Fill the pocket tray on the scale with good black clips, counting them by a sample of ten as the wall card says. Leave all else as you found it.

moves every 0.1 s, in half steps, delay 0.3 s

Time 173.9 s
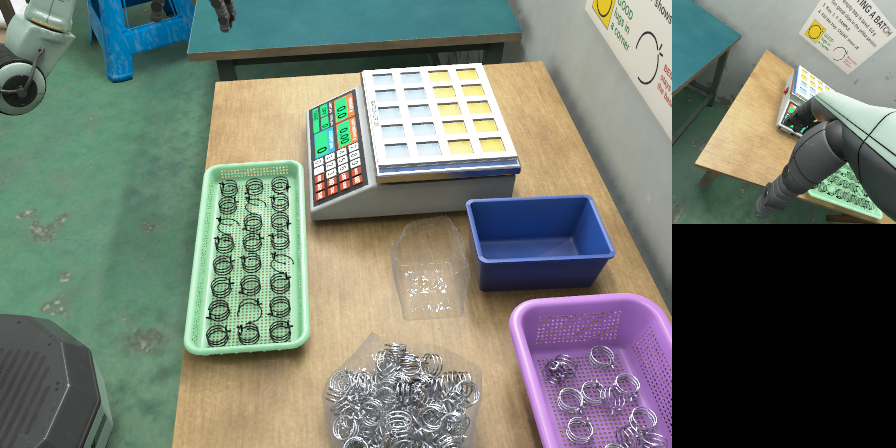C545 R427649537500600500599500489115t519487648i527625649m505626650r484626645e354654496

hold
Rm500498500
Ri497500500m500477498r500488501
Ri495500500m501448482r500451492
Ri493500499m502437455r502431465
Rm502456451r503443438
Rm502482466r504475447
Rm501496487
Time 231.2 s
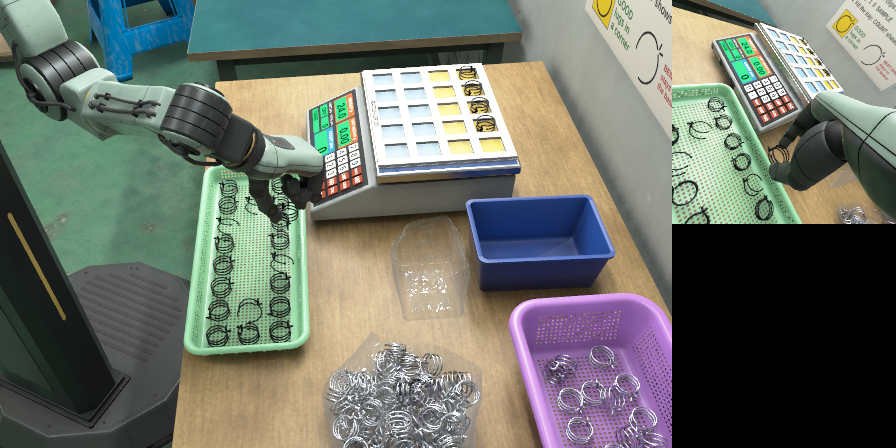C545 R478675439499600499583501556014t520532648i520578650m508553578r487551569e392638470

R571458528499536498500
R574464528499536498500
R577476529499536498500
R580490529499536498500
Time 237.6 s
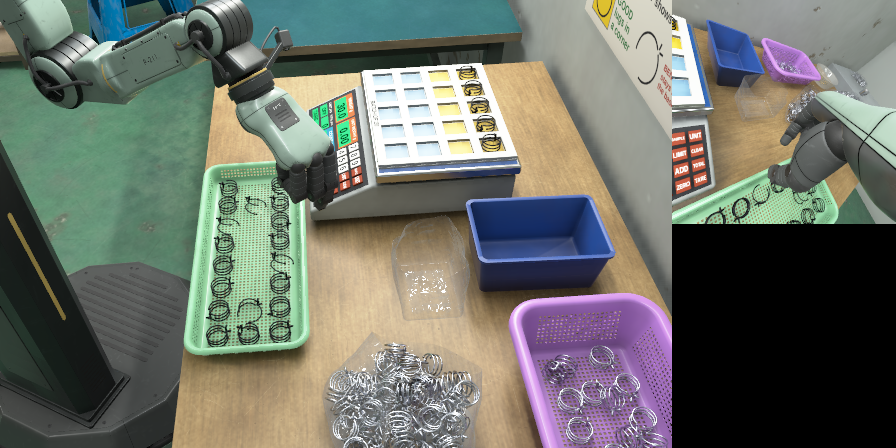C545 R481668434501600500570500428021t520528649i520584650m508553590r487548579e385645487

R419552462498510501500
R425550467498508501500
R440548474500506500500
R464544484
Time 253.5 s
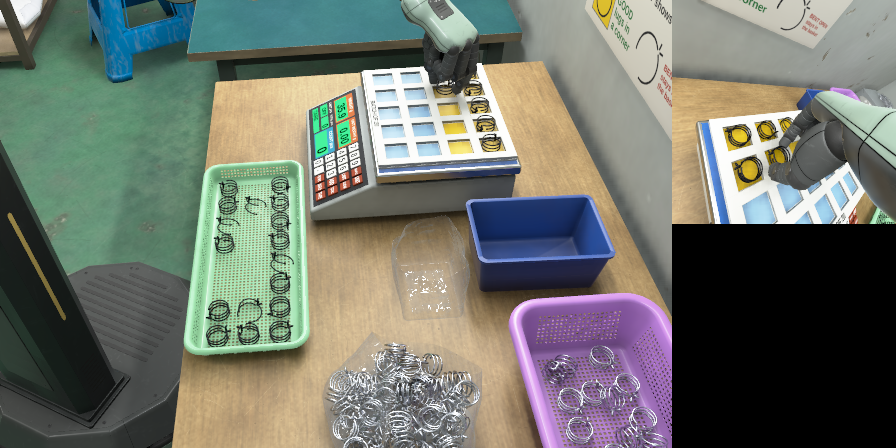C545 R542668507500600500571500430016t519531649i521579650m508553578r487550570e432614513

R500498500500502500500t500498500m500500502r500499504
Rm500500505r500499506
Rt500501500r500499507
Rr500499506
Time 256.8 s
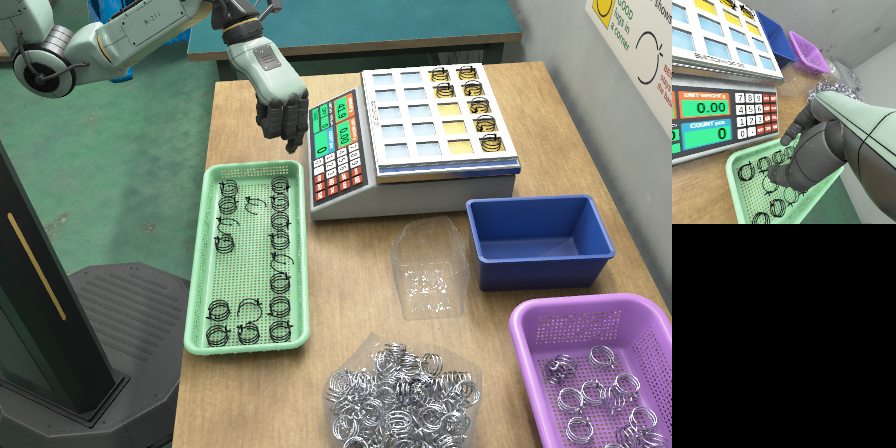C545 R468674475489599490568500427020t519528649i520584650m508552589r487548579e371649501

R441548476495502503500
R465542486497500502500
R485534493
R496518498
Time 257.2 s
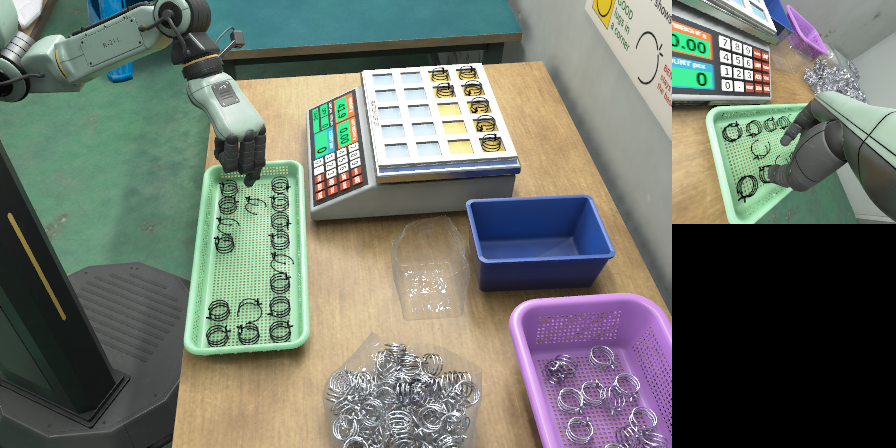C545 R450685467487598488568500426020t519528649i520584650m508552589r487548579e352651502

hold
hold
R501514502
R501528502500502500500
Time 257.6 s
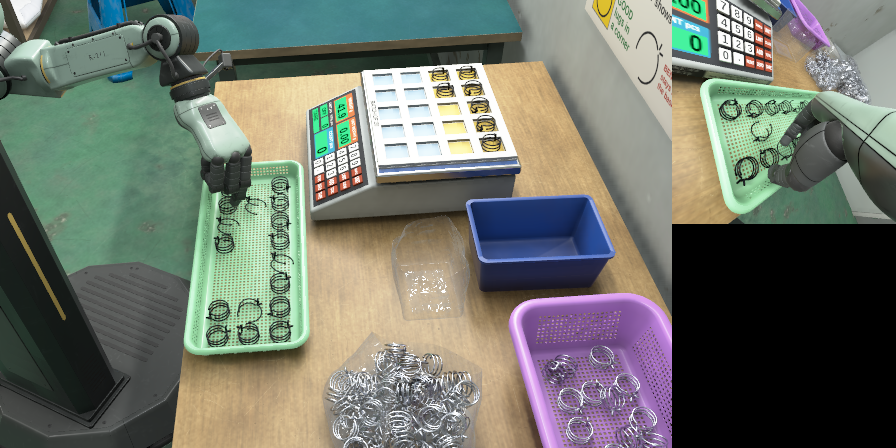C545 R445692465486598487568500426020t519528649i520584650m508552589r487548579e346650503

R500528500
R500520500t500503500i500496500
R500512500t500506500i501493500
Rt500506500i501493500
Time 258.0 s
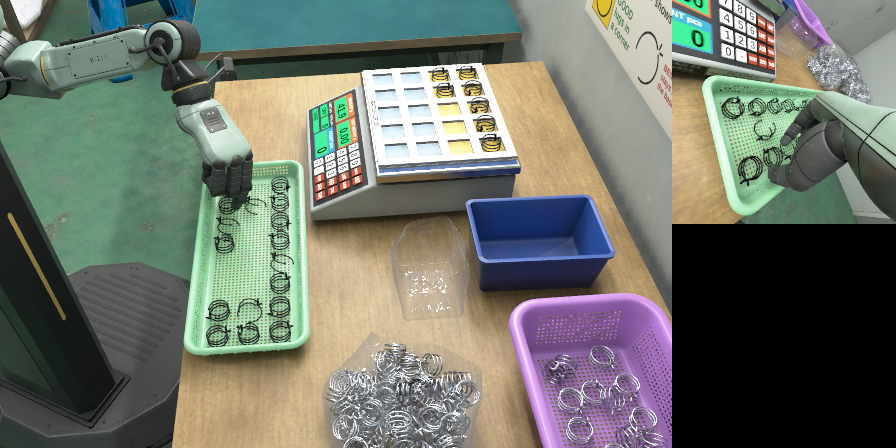C545 R445695465486598487567500426020t519528649i520584650m508552589r487548579e346650503

Rt500506500i501493500
Rt501503499i501495499
Rt501507498i501492497m500500497r500500497
Rm500500496
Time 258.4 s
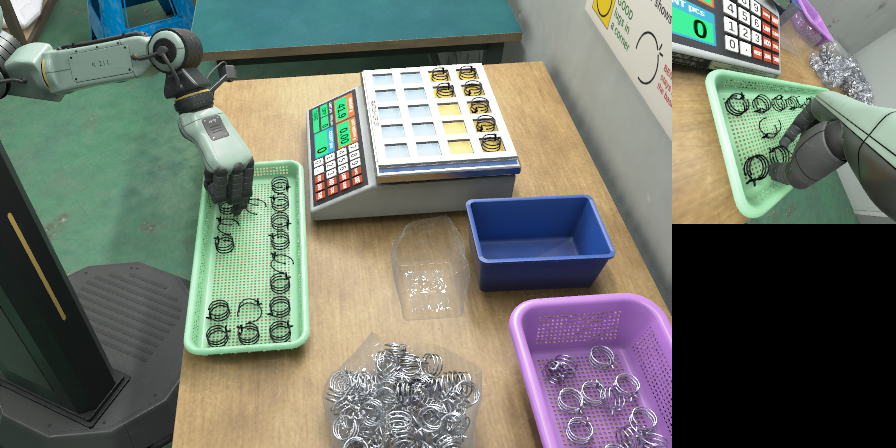C545 R446698465486598487567500426014t519532649i520579651m508552589r487548579e345650503

R500498500t501510498i501491498r500500496
R500482500t501509498m500500496r500500497
R503462500m500500496r500500497
R518442504502498499500m500500496r500500497
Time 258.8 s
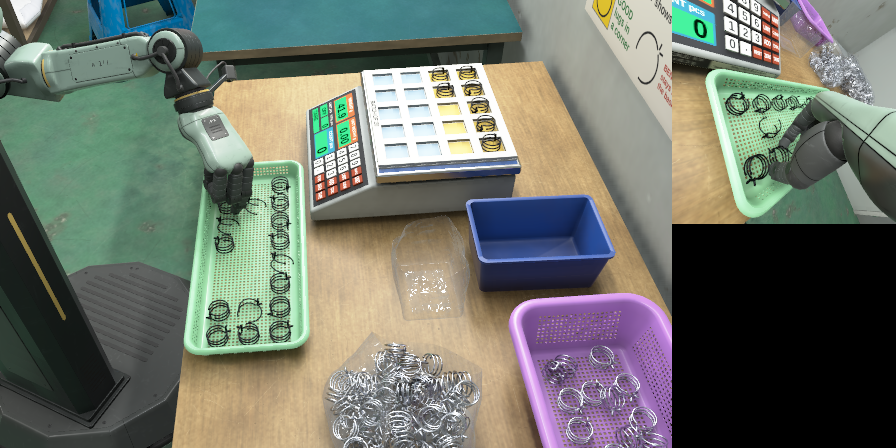C545 R445698465486598487567500426013t519532649i521577650m508552587r487549577e345650503

R534432510500496500500m500500496r500501497
R559436517500496500500
R579446522501496502500m500501497r500501498
R586450525501494502500
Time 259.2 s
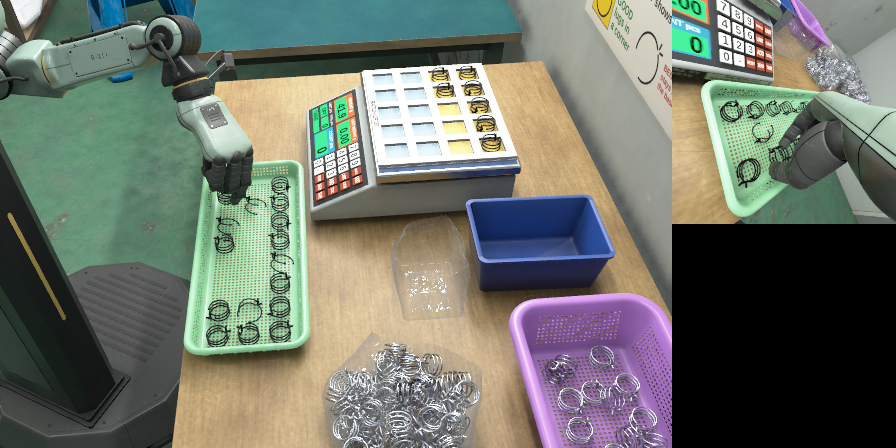C545 R447690466486598487567500426013t520533649i521577651m508553582r487549573e347651502

R586452525500494500500r500501498
R585450526500494500500
R585450526500494500500
R586450525500494500500
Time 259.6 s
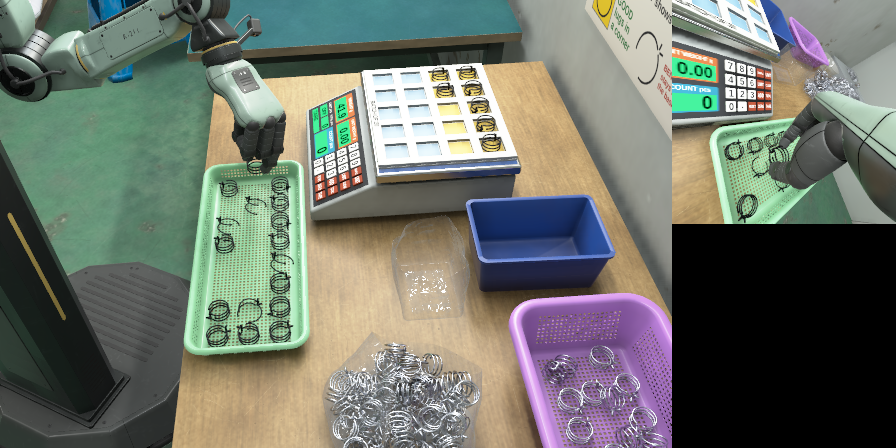C545 R462677470486598487570500429014t520533649i520577651m508553578r487550570e365650501

R586452525502494499500
R587460526502494499500
R589468525500494500500
R593482527500494497500
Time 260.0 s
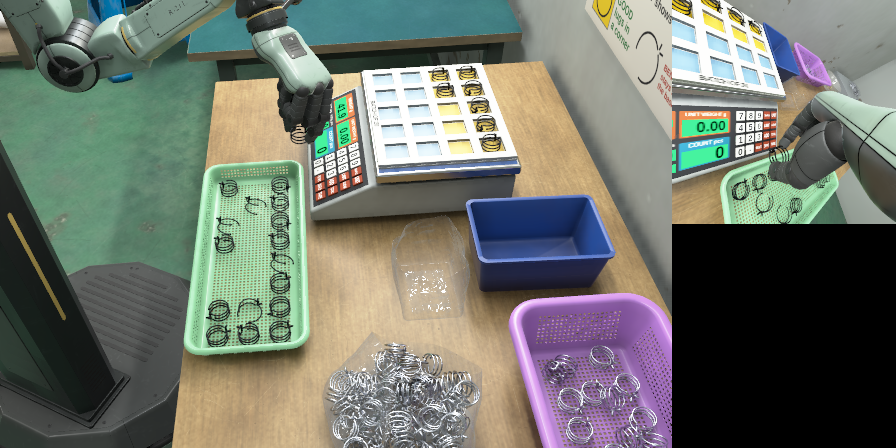C545 R481666476486598486573500432014t520533649i520577651m508554578r487551569e386646502

R596494528500494497500
R597500529500494497500
R596500528500494497500
R596500528500494497500
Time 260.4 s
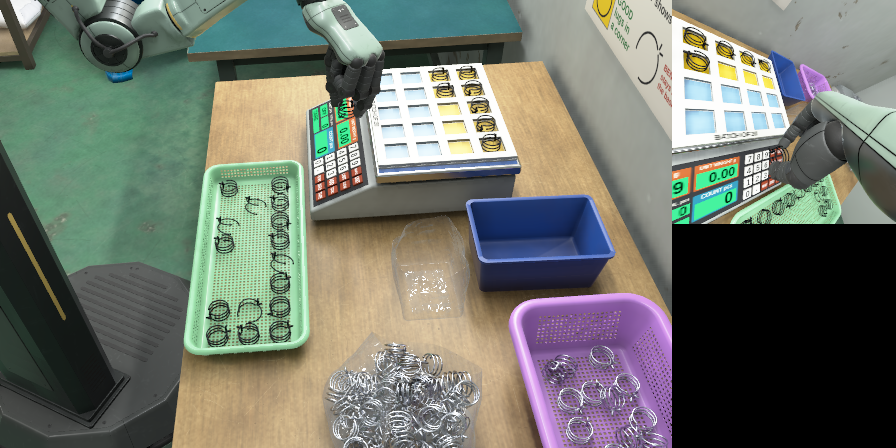C545 R502660482487598486576501435014t520533649i520577651m508554578r487551569e405637504

R593500527500494497500
R583504524500494497500
R572510522
R559516517
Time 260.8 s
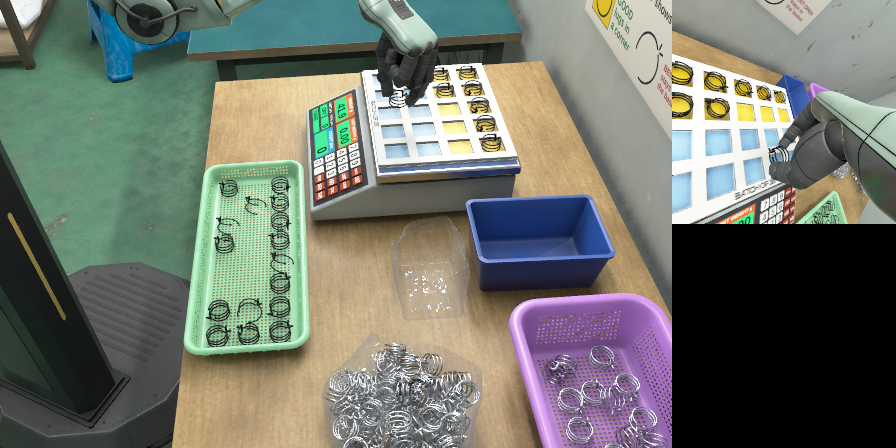C545 R523660488487598485579501438014t520533649i520577651m508554578r487551569e421626506

R543520511
R522516507500498497500
R507508503
hold
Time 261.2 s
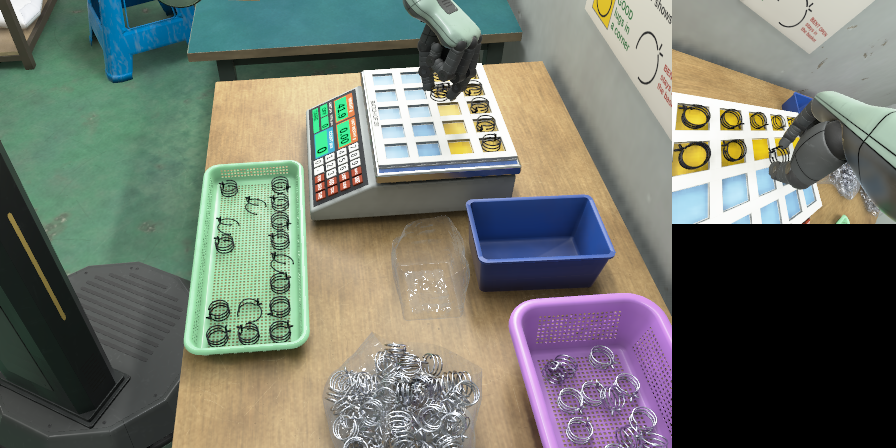C545 R539661493487598485580501440014t520533649i520577651m508554578r487551569e435612509

R500502500500500497500
R500500500
hold
hold
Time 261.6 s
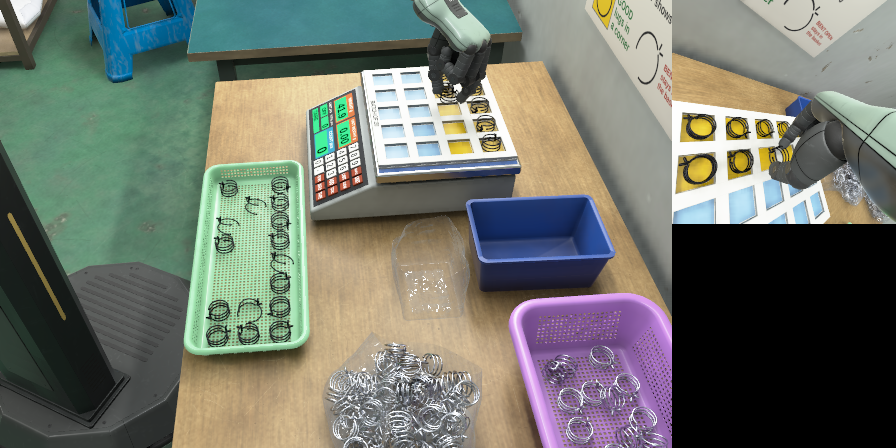C545 R542663494488598485581501441014t520533649i520577651m508554578r487551569e437609509

R502506499500504500500
R504518502500510500500i501492498
R504520502500510500500t500504499i500496499
R503516500t500499500i501500500
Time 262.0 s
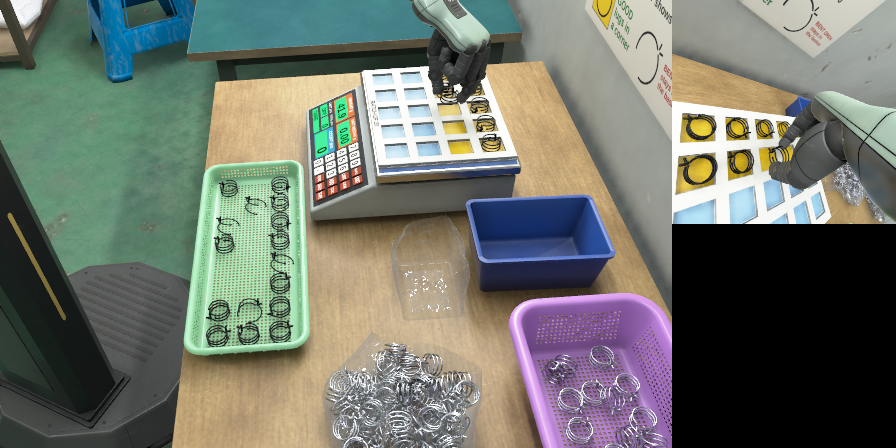C545 R543664494489598485581500441014t520533649i520577651m508554578r487551569e436609509

R500508500i500501500
R497504500
Rt500499500i499501500
R500498500t500498500i499501500
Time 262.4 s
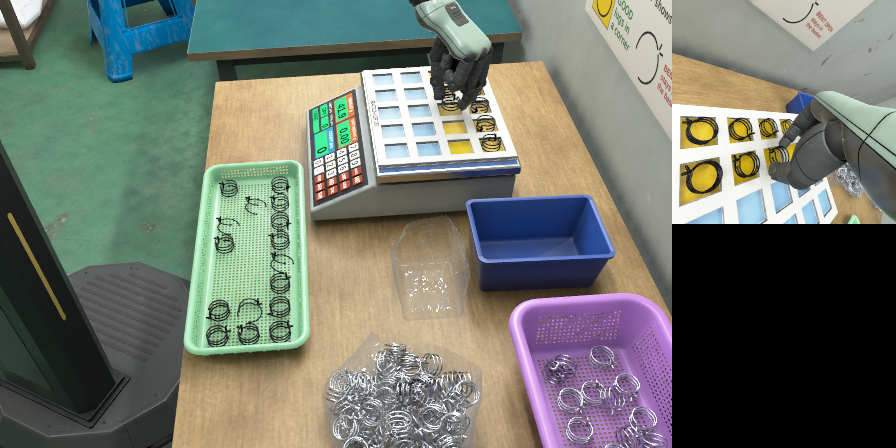C545 R543667495488598486577500436015t519532649i520578651m508554578r487551569e439606510

R500496500t500494500i499506500m500500501r500500501
Rt500496500i499505499m500501504r500498505
Rt500499500i500503499m500501505r500499506
Rt500502500m500499507r500499507
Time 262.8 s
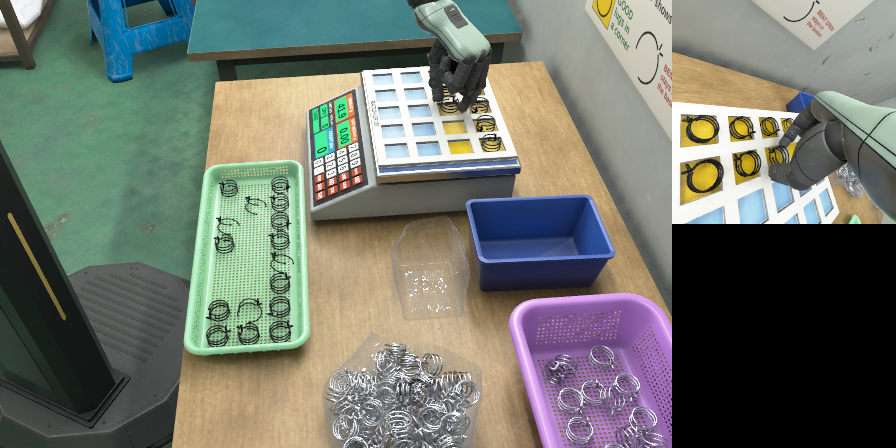C545 R543668494488598486577500436017t519530649i520580651m508554578r487551569e438606510

Rm500500505r500499506
R499488498i500499500
R496468498m499500503
R485460486502500499500r500500501
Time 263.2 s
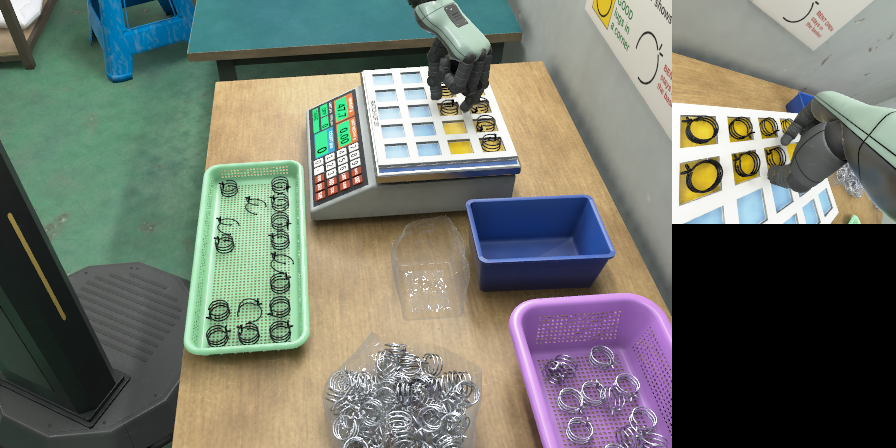C545 R543667494488598486577500436022t519527649i520584650m508554583r487549575e438606510

R471464469503502498500
R457472457503502498500m500499502
R446484445505504497500
R438496436507504495500
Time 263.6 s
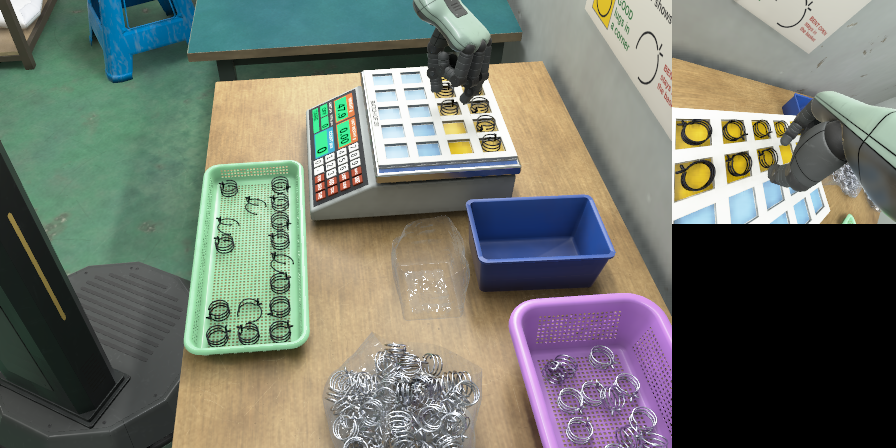C545 R542662493489598486577500436021t519529649i520584650m508553588r487548579e437609509

R430502429507504495500
R426502427507504495500
R424502424508506494500
R426500423507506493500
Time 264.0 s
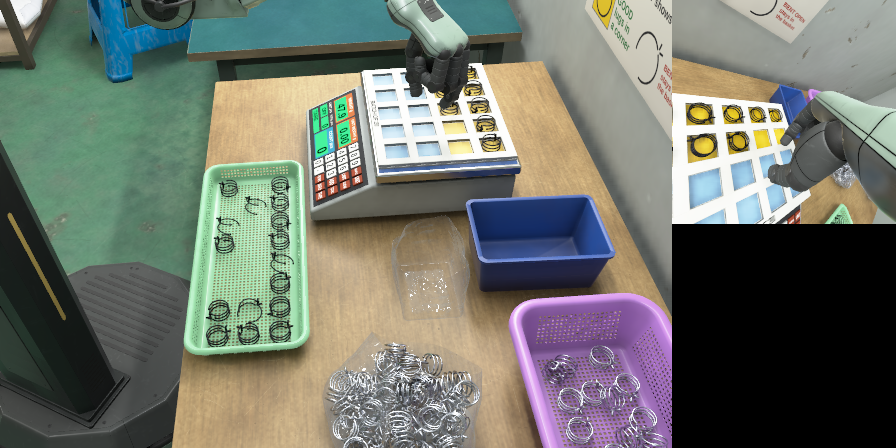C545 R531658482492599490576499435020t519529649i520584650m508552589r487548580e426621503

R426502423507506493500
R424502424508506494500
R425512426508506494500
R429526428508504494500
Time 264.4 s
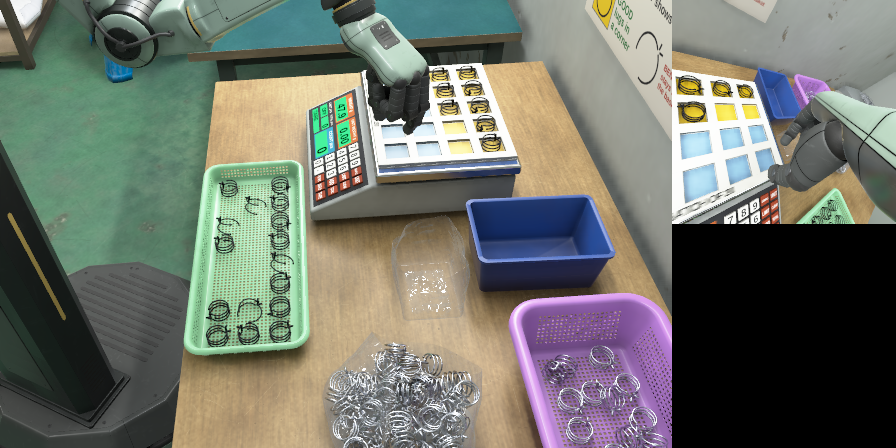C545 R513658464499600496573499432020t519529649i520584650m508552589r487548580e408635493

R434542432508504494500
R436554435507506493500
R436558438507506493500
R437558439505506494500
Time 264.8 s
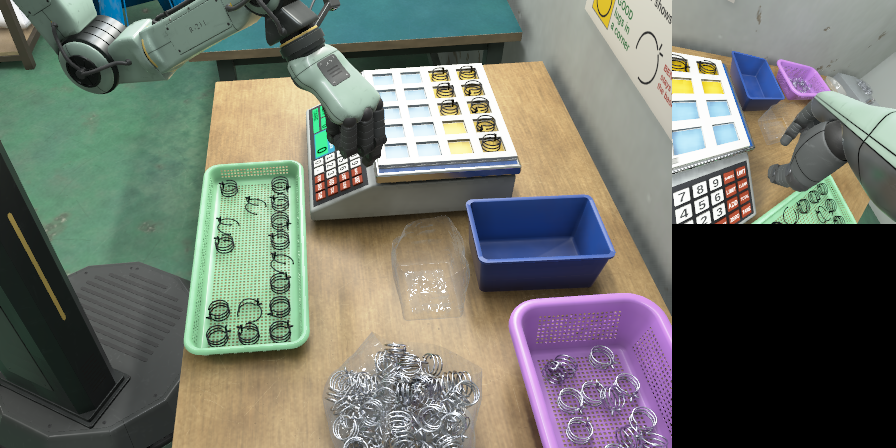C545 R497662447504600503570499429020t519529649i520584650m508552589r487548580e394642488

R439558438505506494500
R439560438505504494500
R442558443505504494500
R450556450505504494500
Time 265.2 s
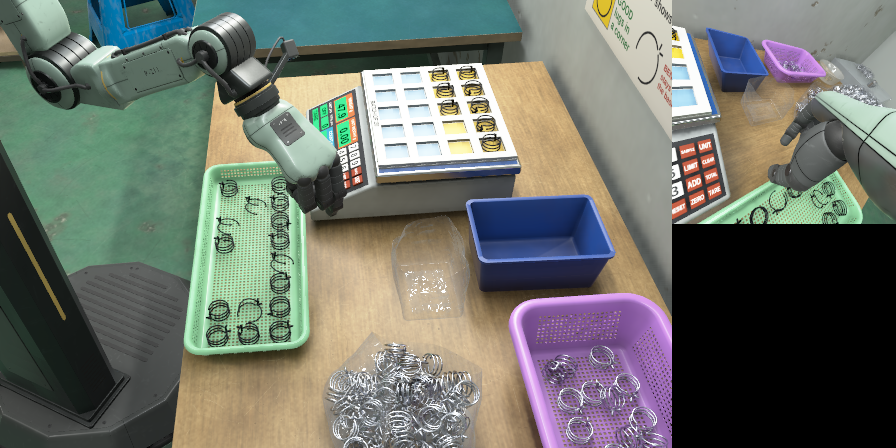C545 R485673435509599508568500426020t519529649i520584650m508552589r487548580e384645487

R466550466
R481542484
R494526495
hold
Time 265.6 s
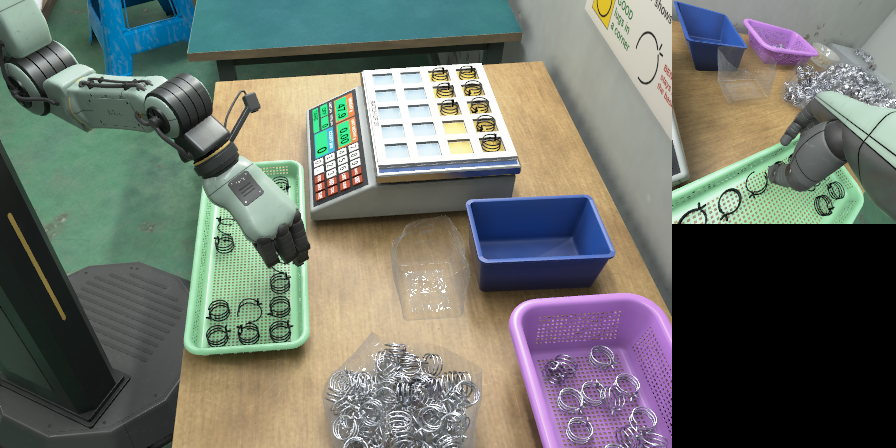C545 R473686423514598512566500425020t519529649i520584650m508552589r487548580e375648486

R500500500500502500500
hold
hold
R500516500
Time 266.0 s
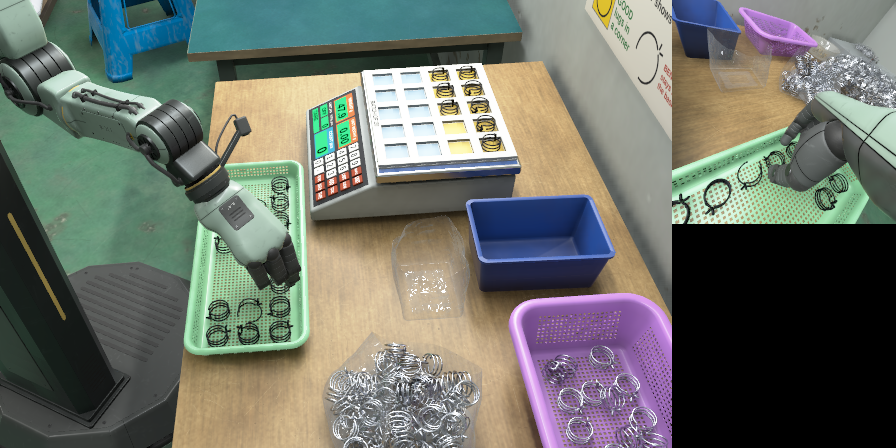C545 R471692420514598512565500424020t519529649i520584650m508552589r487548580e373648487

R500530500500498500500
R500528500
R500518500t500503500i500499500
R500510500t500506500i500495500
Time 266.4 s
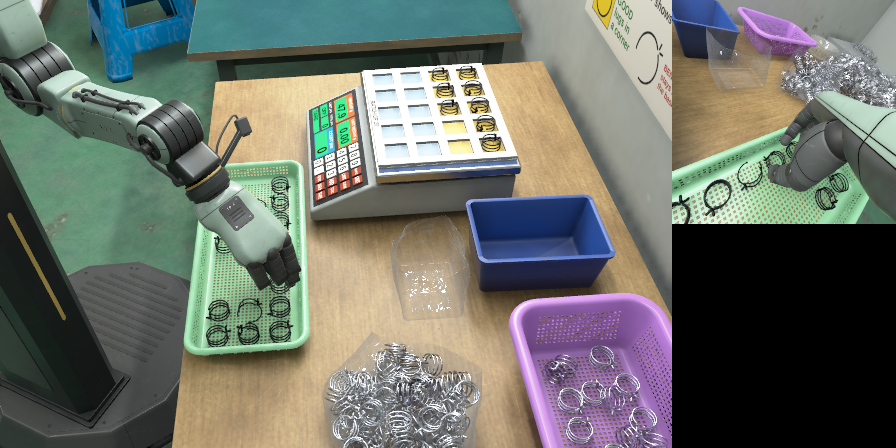C545 R471693421514598513565500424020t519529649i520584650m508552589r487548580e373648487

R500506500t500506500
Rt500505500i500495500
Rt500501500i500499500
Rt501505499i501495499m500500499r500500499
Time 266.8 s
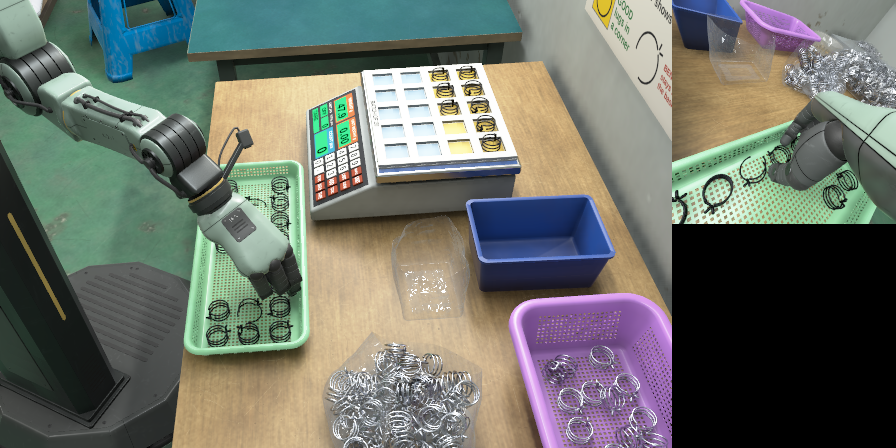C545 R471698420514598513565500424017t519531649i520583650m508552589r487548580e373648487

Rt501507498i501494498m500500496r500500496
Rt500508498i501492498
Rm500500496r500500496
R500488500m500500496r500500497
R500468500m500500496r500500497
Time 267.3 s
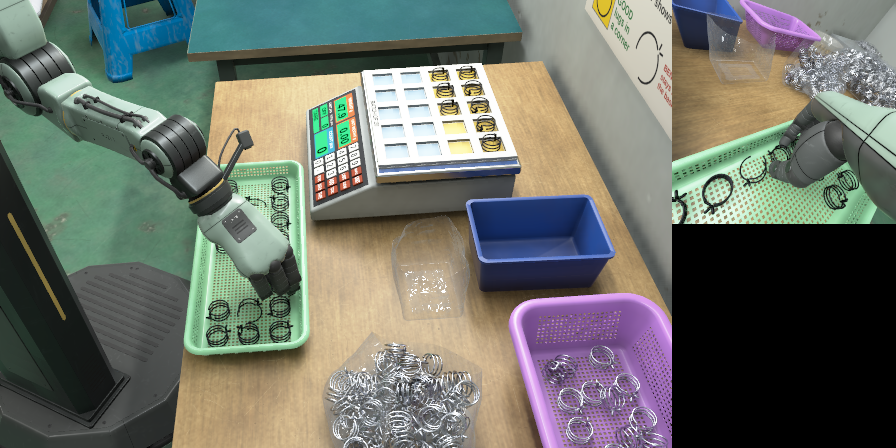C545 R471698420514598513565500424012t520534649i521580650m508552588r487548578e373648487

R507446507m500500496r500500497
R523428518
R540424533t501507498m500501497r500501498
R557428545500498500500
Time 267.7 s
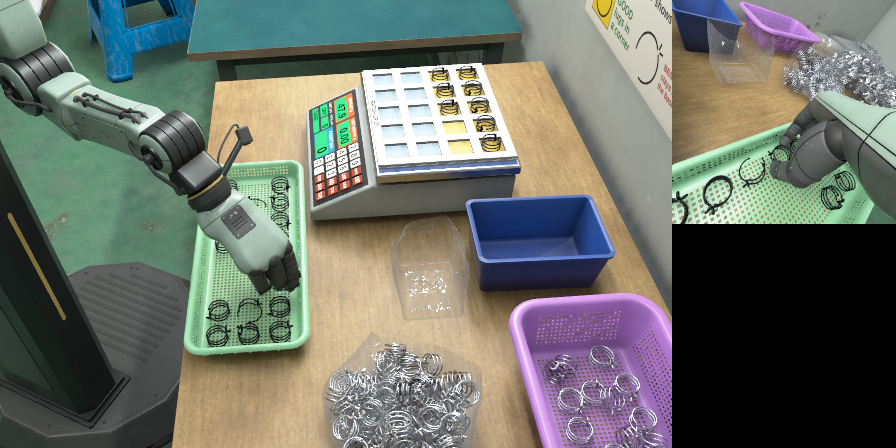C545 R471695420514598513565500424012t519535649i521579650m508552582r487548573e373648487

R565432554
R567434556500498500500r500502499
R567436556
R567434556503498500500
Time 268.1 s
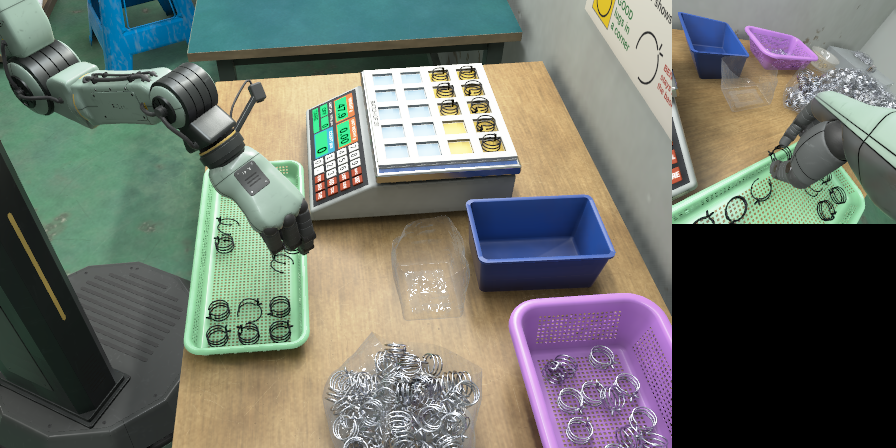C545 R479679427515598512566499424012t519535649i521579650m508553578r487549571e378647486

R569440556501496502500
R575452560500496500500
R578470565
R580486568502498499500
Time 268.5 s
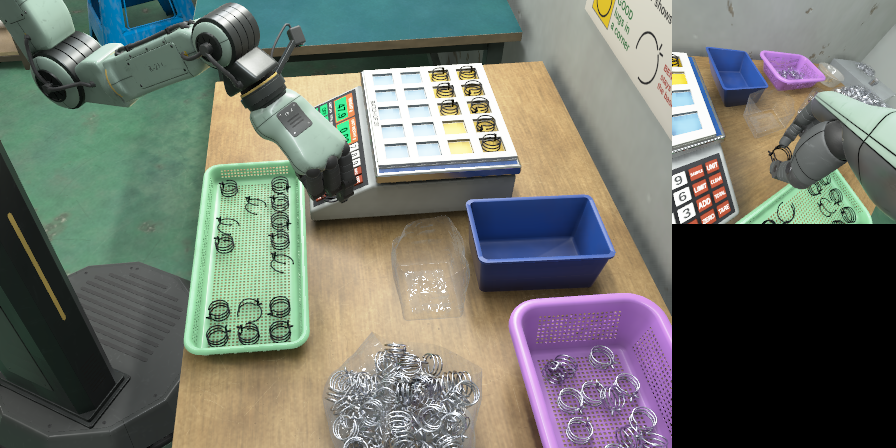C545 R494664440515598512566500425012t519535648i521579650m508553578r487551570e390643485

R581496570
R583500568500498500500
R583500568
R583498568
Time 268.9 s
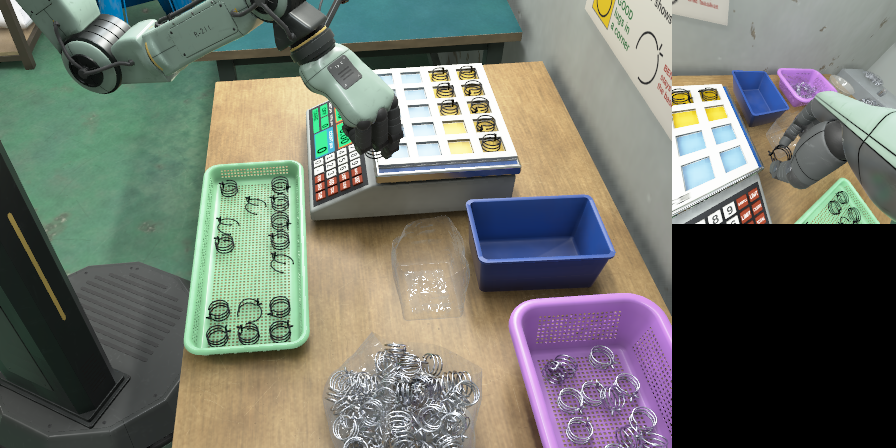C545 R513657456514598513568500427012t519535648i521579650m508553578r487551570e407635489

R579504566500498497500
R573516561
R556526548
R538528532t502507499
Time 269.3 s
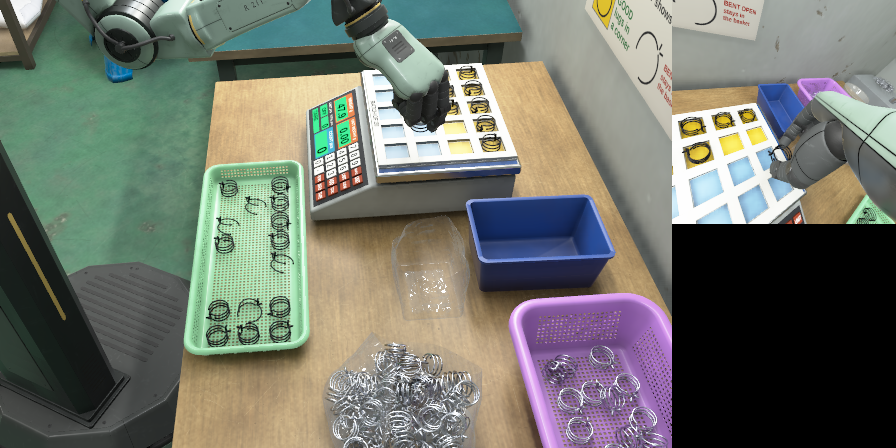C545 R532657471513598513569501427012t519535648i521579650m508553578r487551570e420626494

R519524516
hold
hold
hold
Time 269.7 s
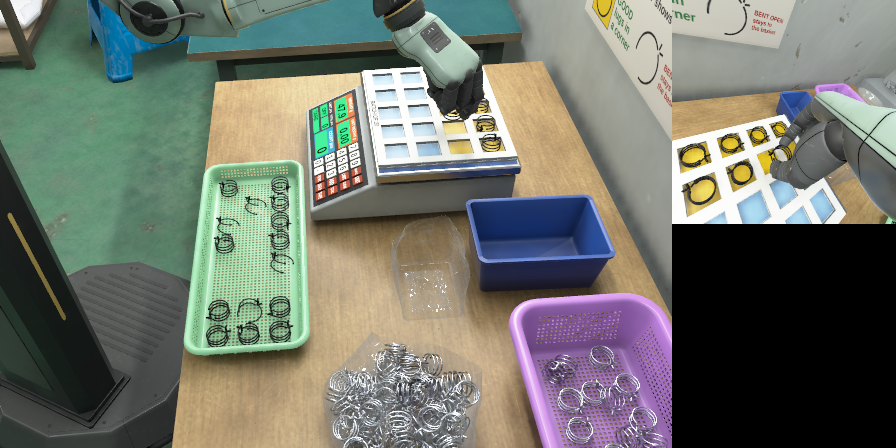C545 R542662480513598513569501428013t519535648i521579650m508553578r487551570e426621497

hold
R500512500
R501522502t500505499i500495499
R501520502t500502500i500498500
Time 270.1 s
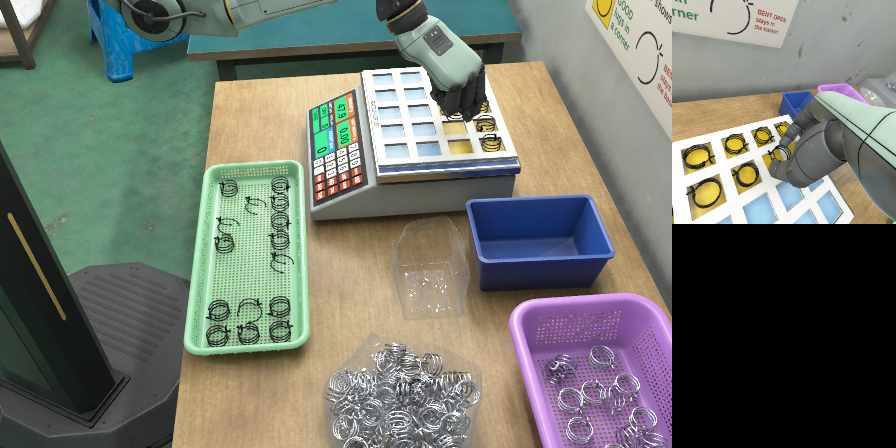C545 R543664481514598513569500428013t520535649i520579650m508553578r487551570e426621497

R500512500t500499500i500501500
R500508500
Rt500499500i500501500
R500498500t500499500i500501500
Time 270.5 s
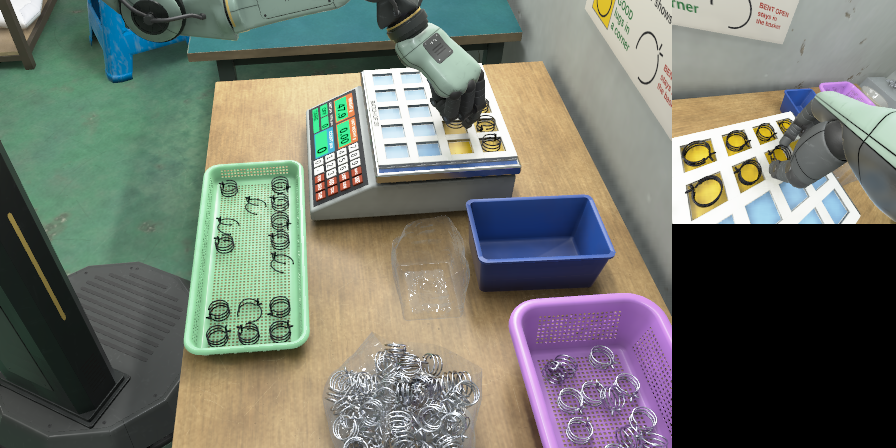C545 R543667481514598513569500428013t520534649i520580650m508553578r487551570e426622498

R500496500t501497500i500503500
R500496500
Rt500496500m500499505r500498504
Rt499498500m500500507r500499506
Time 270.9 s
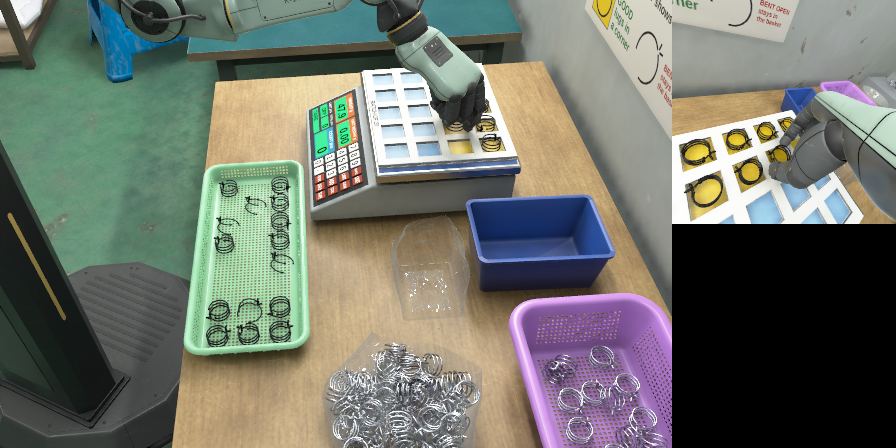C545 R543668481514598513569500428015t520533649i520581650m508553578r487551570e426622497

Rm500500507r500499507
R497496500m500500503r500499506
R496480498m500500503
R490466490500502500500m500500503
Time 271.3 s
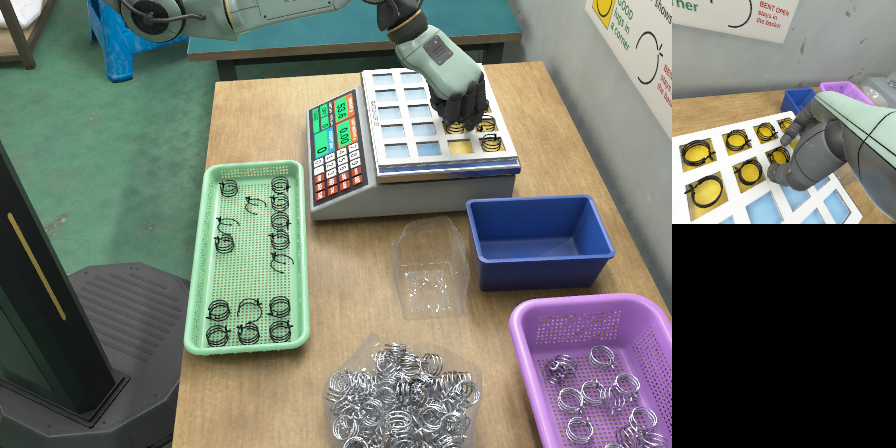C545 R543668481514598513569500428020t520529649i520584650m508552583r487549573e426622498

R472462471500512503500
R450472450501524504500m500500502
R435484436501530504500
R427496429499534506500
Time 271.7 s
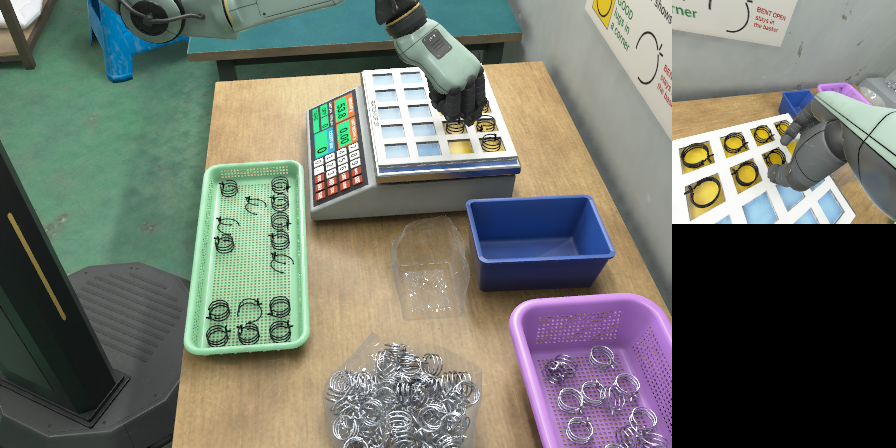C545 R541662479514598513568500426021t520529649i520584650m508552588r487548579e425623497

R429500428499536506500
R431502431500536507500
R434502434500536507500
R435502433500536507500
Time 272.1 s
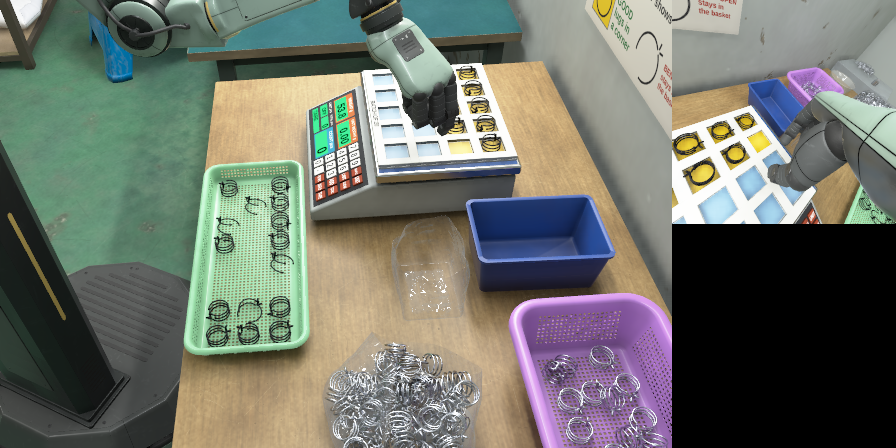C545 R529659467514598510551501414021t520529649i520584650m508552589r487548579e420627494

R435502436500536507500
R435500436500536507500
R438500436499536508500
R439502438499536508500
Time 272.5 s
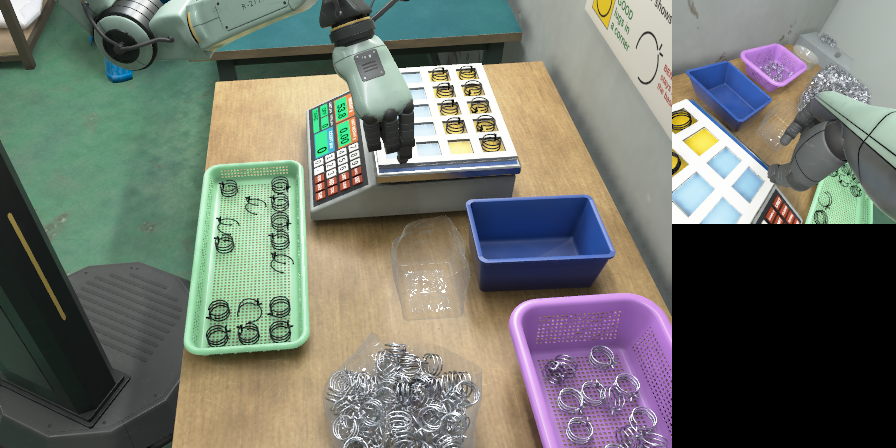C545 R515659452513599507526504404021t520529649i520584650m508552589r487548579e415630491

R440510440500536507500
R440518440499536506500
R443528440499536506500
R445538443500536507500
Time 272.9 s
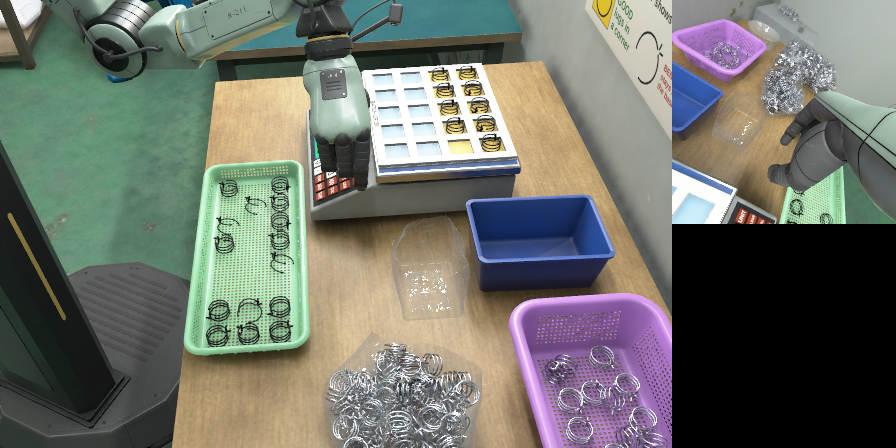C545 R501659438510599504499504400021t520529649i520584650m508552589r487548579e413631487

R445542443500536507500
R443544445499536506500
R442544443499534506500
R441546441499534506500
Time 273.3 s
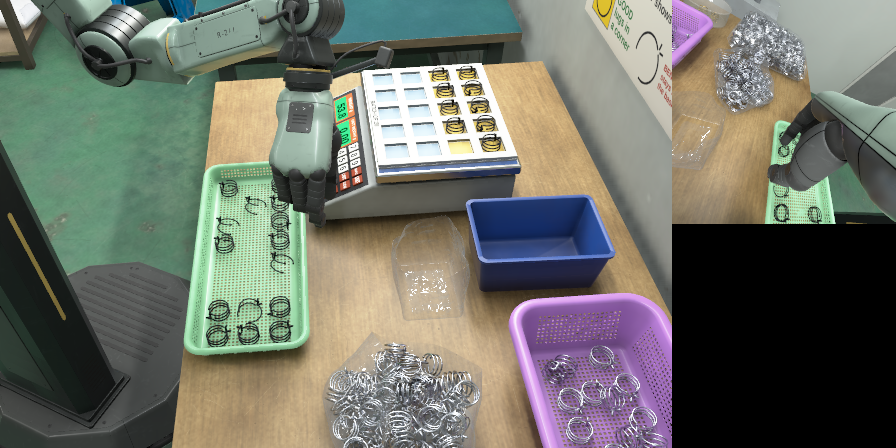C545 R488665425508600502472504404021t520529649i520584650m508552589r487548579e411632482

R439546438499536506500
R439548438499534506500
R444550442501530504500
R451548449501526504500
